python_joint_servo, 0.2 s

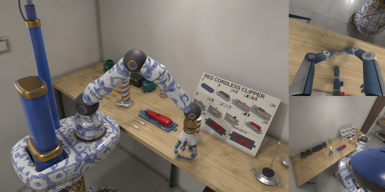R joints 53 38 1 99 -1 43 -136, 356 -383 17, 0 0 -100, 10 99 0, 59, tips 0 -19 147, 30 18 147, -50 29 147. Torso joints 534. Base. Camera -370 -923 872, 55 65 -52, 77 -64 1
arm.servo_j([0.928, 0.658, 0.018, 1.723, -0.011, 0.759, -2.373])
arm.gripper.move(0.059)
arm.move_thumb(0.000, -0.019, 0.147)
arm.move_index(0.030, 0.018, 0.147)
arm.move_middle(-0.050, 0.029, 0.147)
torso.move(0.534)
base.move(0.000, 0.000, 0.000)

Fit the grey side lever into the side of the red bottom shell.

arm.gripper.move(0.056)
arm.move_index(0.026, 0.015, 0.147)
arm.move_middle(-0.050, 0.028, 0.147)
